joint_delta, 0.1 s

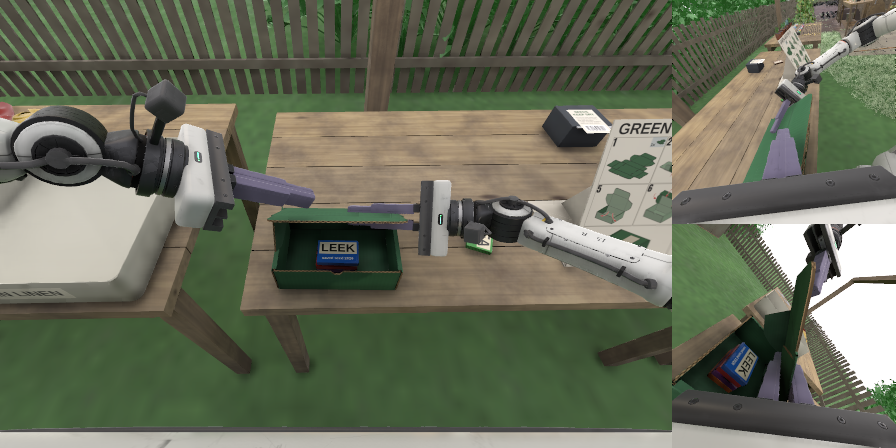R joints 47 48 -74 89 -23 37 -150, 492 -36 935, 19 96 -18, 70 0 71, 11. L joints 111 58 -121 125 -70 19 -21, 435 47 1046, 27 -78 -57, -94 -33 0, 0. Torso joints 401. Base. Head 0 53. Camera 144 0 1362, 61 0 -79, 0 -100 0

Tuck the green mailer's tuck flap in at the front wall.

R500500500500500501501489 L555450413543262426769500 T499 B500500500 E499500
